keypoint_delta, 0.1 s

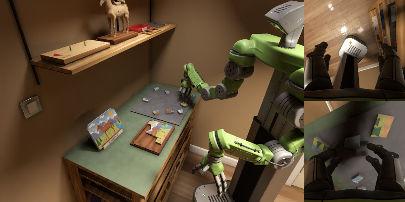R 298 814 1442, -3 100 3, -71 0 -70, 62, tips 19 -39 147, 18 39 147, -18 39 147, -18 -39 146. L 272 771 555, 0 100 0, -63 0 78, 126, tips 18 74 147, 18 -74 147, -18 -74 147, -18 74 147. Base. Camera 1680, 1 52 85, 100 -1 0

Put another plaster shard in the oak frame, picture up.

R502509501504500506497501500t500500500i500500500m500500500r500500500 L500500499 B500500500
